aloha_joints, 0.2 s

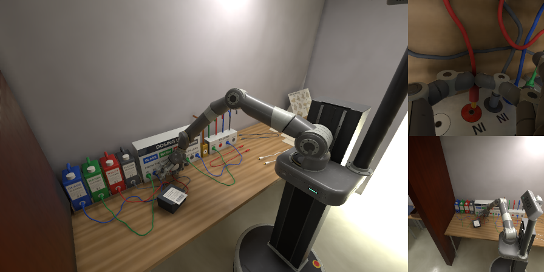R joints 77 68 18 73 4 31 -91, 447 -620 42, 43 -8 -90, 90 4 43, 0, tips 0 -14 159, 30 91 178, 0 8 162, -30 91 178. Torso joints 861. Base. Camera 816 269 841, -51 -71 -48, -81 59 -1
[1.344, 1.188, 0.321, 1.282, 0.068, 0.545, -1.586, 0.00, 0.000, -0.014, 0.159, 0.030, 0.091, 0.178, 0.000, 0.008, 0.162, -0.030, 0.091, 0.178, 0.861, 0.000, 0.000, 0.000]

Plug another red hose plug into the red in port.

[1.344, 1.189, 0.320, 1.279, 0.067, 0.546, -1.586, 0.00, 0.000, -0.004, 0.153, 0.030, 0.091, 0.177, 0.000, -0.008, 0.152, -0.030, 0.092, 0.178, 0.861, 0.000, 0.000, 0.000]
